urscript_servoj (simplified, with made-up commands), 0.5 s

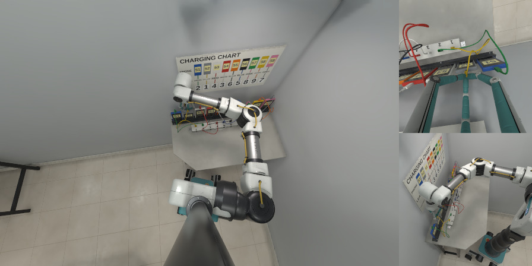R joints 85 -1 -83 88 80 -96 19, 537 191 185, 7 1 -100, 36 93 3, 0, tips 0 -4 200, 5 5 201, -5 4 200. Torso joints 430. Base. Camera 39 9 1079, 35 7 -93, 20 -98 0
servoj([1.4807, -0.0252, -1.4555, 1.5277, 1.3972, -1.6744, 0.3375])
rq_move(255)
set_thumb([0.000, -0.004, 0.200])
set_index([0.005, 0.005, 0.201])
set_middle([-0.005, 0.004, 0.200])
set_torso([0.430])
set_base([0.000, 0.000, 0.0000])

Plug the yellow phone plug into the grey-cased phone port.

servoj([1.4770, -0.0246, -1.4582, 1.5278, 1.3937, -1.6719, 0.3372])
set_thumb([0.000, 0.003, 0.197])
set_index([-0.003, -0.002, 0.197])
set_middle([0.001, -0.001, 0.197])
set_base([0.000, 0.000, -0.0003])
